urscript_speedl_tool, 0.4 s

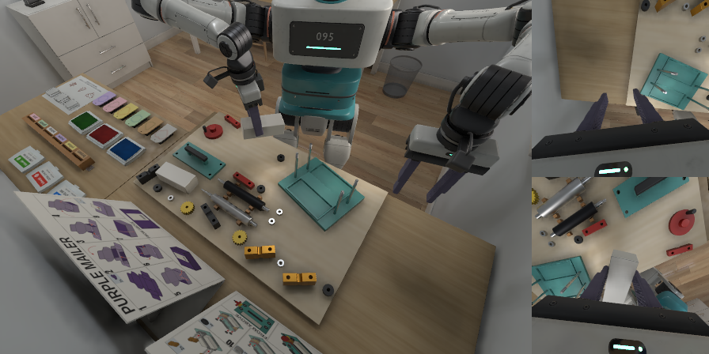R -58 515 577, 10 99 5, -30 -2 95, 55. L 312 484 299, 0 100 0, -93 0 37, 60. Base. Camera 681, -4 81 59, 100 5 0

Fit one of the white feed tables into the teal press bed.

speedl(in_tool([-0.178, -0.168, -0.066, 0.16, 0.03, 1.14]), a=5) # right
rq_move(164) # right
speedl(in_tool([0.000, 0.000, 0.000, 0.00, 0.00, 0.00]), a=5) # left
rq_move(136) # left
set_base([0.000, 0.000, 0.000])
